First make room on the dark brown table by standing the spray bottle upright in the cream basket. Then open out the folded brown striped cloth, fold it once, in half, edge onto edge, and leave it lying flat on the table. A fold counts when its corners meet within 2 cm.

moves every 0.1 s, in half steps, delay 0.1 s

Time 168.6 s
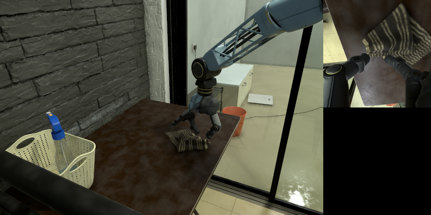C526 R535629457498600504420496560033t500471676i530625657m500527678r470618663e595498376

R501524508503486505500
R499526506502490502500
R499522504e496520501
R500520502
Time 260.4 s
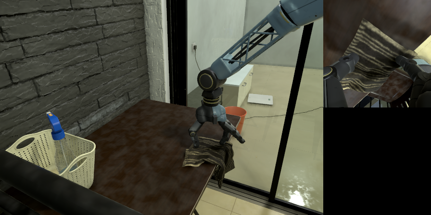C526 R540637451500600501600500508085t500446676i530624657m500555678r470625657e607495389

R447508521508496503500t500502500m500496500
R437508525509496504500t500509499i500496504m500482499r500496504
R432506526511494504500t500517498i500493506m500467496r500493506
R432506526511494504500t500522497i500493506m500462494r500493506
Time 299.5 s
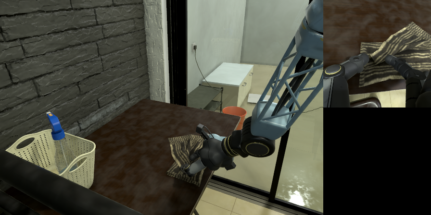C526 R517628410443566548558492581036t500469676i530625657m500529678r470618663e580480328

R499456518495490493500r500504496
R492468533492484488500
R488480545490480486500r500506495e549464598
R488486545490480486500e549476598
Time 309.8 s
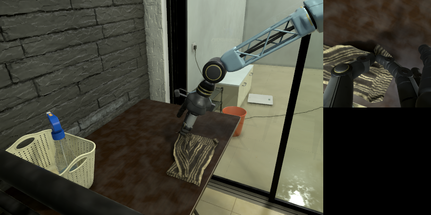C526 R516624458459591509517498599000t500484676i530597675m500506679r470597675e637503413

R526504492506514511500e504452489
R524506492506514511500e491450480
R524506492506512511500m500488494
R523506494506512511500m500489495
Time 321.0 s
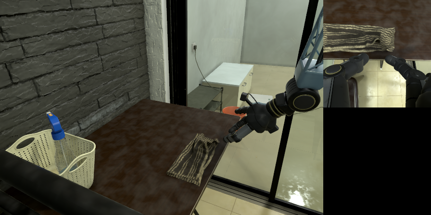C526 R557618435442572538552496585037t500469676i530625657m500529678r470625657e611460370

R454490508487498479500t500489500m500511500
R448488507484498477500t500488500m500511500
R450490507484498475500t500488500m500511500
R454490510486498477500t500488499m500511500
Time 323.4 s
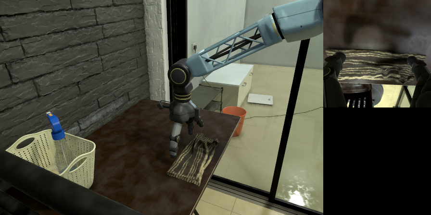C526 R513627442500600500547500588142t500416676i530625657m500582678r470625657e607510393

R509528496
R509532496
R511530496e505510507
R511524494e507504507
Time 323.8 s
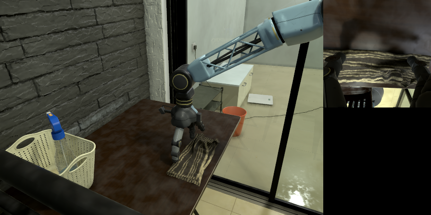C526 R515633441500600500547500588142t500416676i530625657m500582678r470625657e607512394

R511518494e509500508
R510514492
R509510496
R505506497
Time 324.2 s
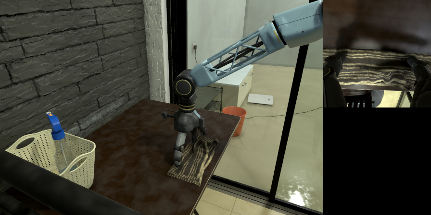C526 R517637440500600500547500588143t500416676i530625657m500582678r470625657e609512395

Rt500501500
hold
Rm500499500
R507506497t500501500
R518506491
R529506485
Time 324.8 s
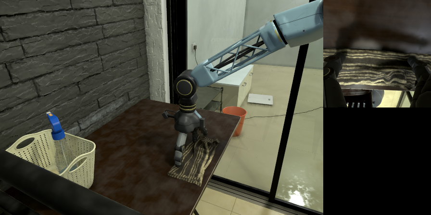C526 R517637439499600500547500588143t500416676i530625657m500582678r470625657e609511396

R536506482t500502501
R536506480
R538506478m500498501
R538506478
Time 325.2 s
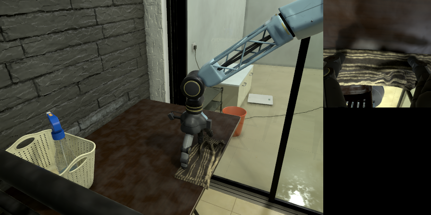C526 R524637436499600500547500588144t500415675i530625657m500582678r470625657e613504397

R538506480t500503501
R534508482e517476505
R529508485m500498500e515482505
R520508489e506492503
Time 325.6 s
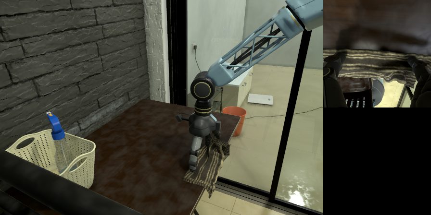C526 R531637432499600500547500588143t500416676i530625657m500582678r470625657e617497398

Rm500497501e498500500
Rm500498501
hold
hold
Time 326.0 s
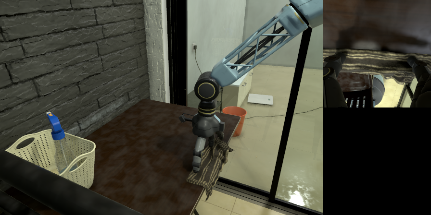C526 R533637431499600500547500588142t500416676i530625657m500582678r470625657e618495399

hold
hold
Rt500503501
hold
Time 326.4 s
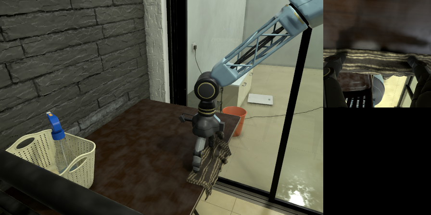C526 R533637431499600500547500588142t500416676i530625657m500582678r470625657e618495399

hold
hold
hold
hold
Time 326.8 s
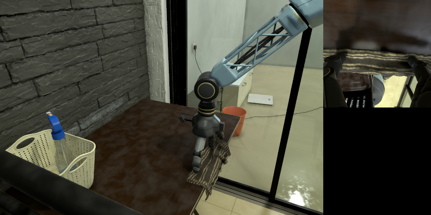C526 R533637431499600500547500588142t500416676i530625657m500582678r470625657e618495399

hold
hold
hold
R511508494
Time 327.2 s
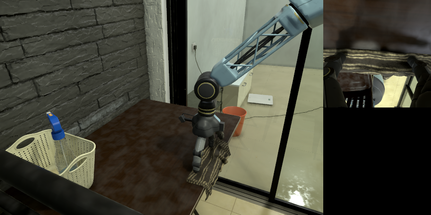C526 R533637431499600500547500588142t500416676i530625657m500582678r470625657e618495399

R520508489
R527508487
R527508487m500497501
R525508486
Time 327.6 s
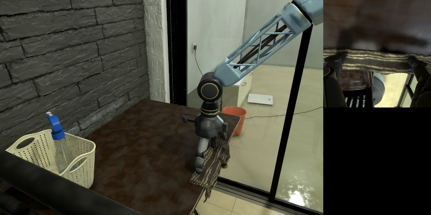C526 R536637429499600500547500588142t500417676i530625657m500582678r470625657e619492399

R520508489t500502501
R514508492
hold
hold
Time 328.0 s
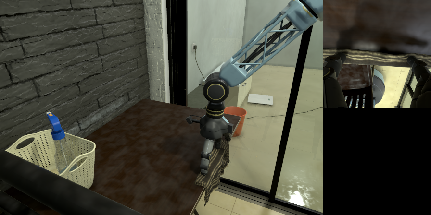C526 R539637427499600500547500588142t500416676i530625657m500581678r470625657e620489398

Rm500498501
hold
hold
hold
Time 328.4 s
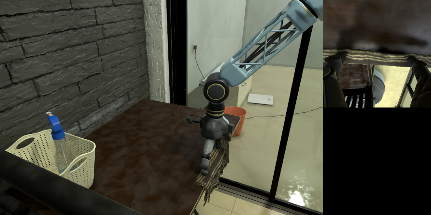C526 R539637427499600500547500588141t500416676i530625657m500581678r470625657e620489398

hold
hold
hold
R491508506
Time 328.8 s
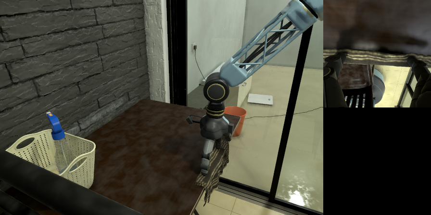C526 R539637427499600500547500588141t500416676i530625657m500581678r470625657e620489398

R477508514e489528502
R464508520e486536501
R460508521m500499500e480540498
R460508521e476540496
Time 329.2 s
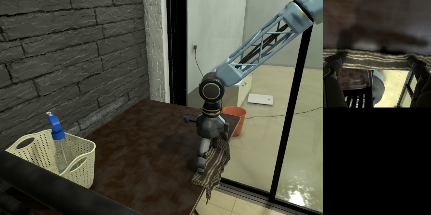C526 R536637430500600500547500588141t500416676i530625657m500581678r470625657e619493399

R460508521e477540494
R459508523t500502500e477542494
R459506523e477542492
R459506523e473544489
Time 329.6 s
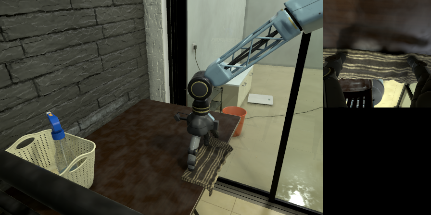C526 R527637434500600500547500588142t500417676i530625657m500582678r470625657e615501398

R459506523e473548489
R460506521t500501501e474548487
R460506521e470552485
R457506523e469558480
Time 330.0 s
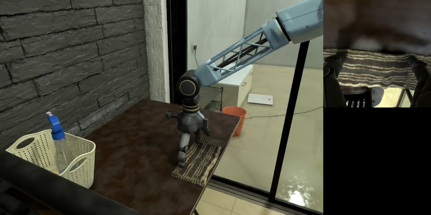C526 R519637439500600500547500588141t500417676i530625657m500582678r470625657e610510396

R459506523e469560478
R464506518t500501500e473556479
R473506513e479546482
R484504507e486528489
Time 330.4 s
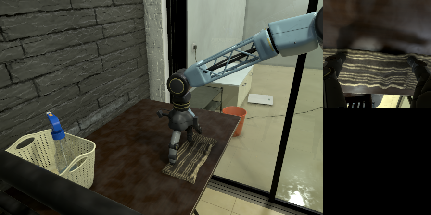C526 R511637443500600499547501588142t500416676i530625657m500582678r470625657e605521392

Re494512497
Rm500498501
hold
R498502500
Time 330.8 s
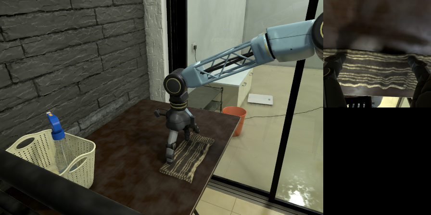C526 R510637444500600500547500588142t500416676i530625657m500581678r470625657e603525391

R500488500
R500470500
R507450497504500503500m500501500
R516444493505500507500t500499500
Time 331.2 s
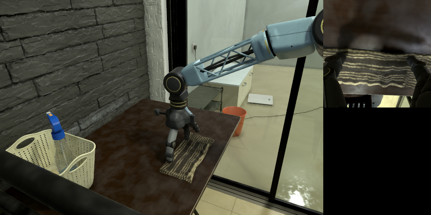C526 R509634444500600500547500588140t500417676i530625657m500580679r470625657e604522391

R524454488508500514500
R529474483509500518500
R534486480509500520500
R540488479510500522500e552404513
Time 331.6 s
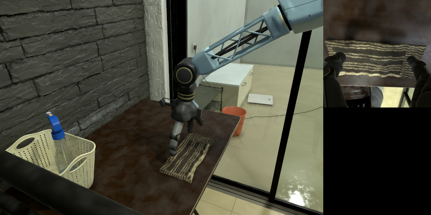C526 R513625442491599506547499588142t500416676i530625657m500581679r470625657e612501395

R543488475512500524500e550404505
R548488472513500527500e539404489
R552490471515502529500e524406470
R548490472515500529500e501416451
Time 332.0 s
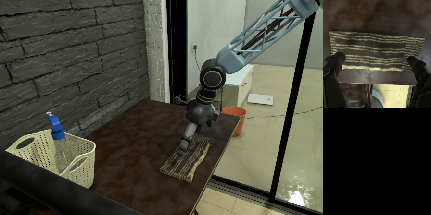C526 R522623437474596515547499588142t500416676i530625657m500581679r470625657e621481395

R541492473512500524500
R533496475509500518500
R530494479507500518500
R532492481509500518500
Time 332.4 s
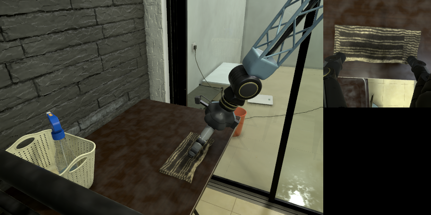C526 R530621432458588523548500588142t500416676i530625657m500581679r470625657e617466382

R534490480511502520500e443482412
R534490480513502521500e452492428
R536490482515502521500
R533494486513500521500
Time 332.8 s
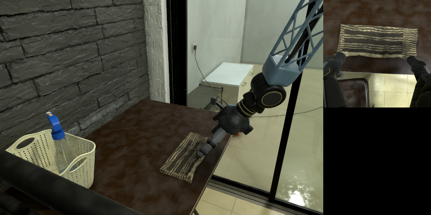C526 R537619428446579529548501588142t500416676i530625657m500581679r470625657e607461366

R525498486509500516500
R518500491506500509500
R507500495503500505500
hold
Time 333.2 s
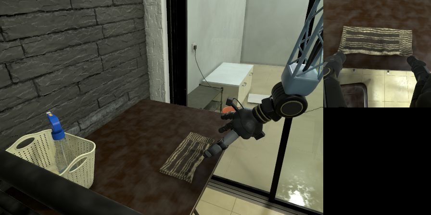C526 R543618426438570535549500587142t500416676i530625657m500581679r470625657e603462361

R500500500
hold
R501496496t500498500m500503499
R507488485t500494500m500507499
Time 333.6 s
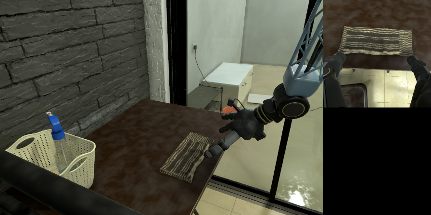C526 R543618425437569535549500587142t500416676i530625657m500581679r470625657e602462361

R517476471498500498500t500496501m500509499
R526462456t500495500m500506500
R530456446498500498500t500496500e518448458
R528456446498500498500e518448455
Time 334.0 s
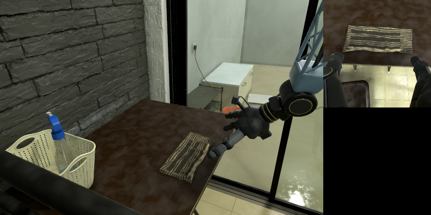C526 R546613420438570535549500587152t500410676i530625657m500590677r470625657e605456357

R525462452499500496500
R519472465
R512482478
R506492489498500500500
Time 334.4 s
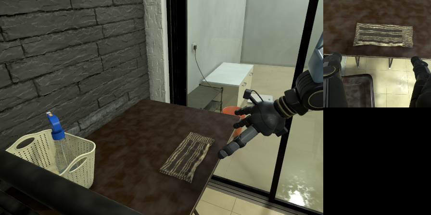C526 R552605410439571534549499587152t500407676i530625657m500590678r470625657e608447349

hold
hold
hold
hold
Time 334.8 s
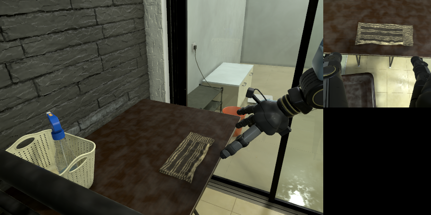C526 R552604408439572534549500587152t500407676i530625657m500590678r470625657e609446348

hold
hold
hold
hold
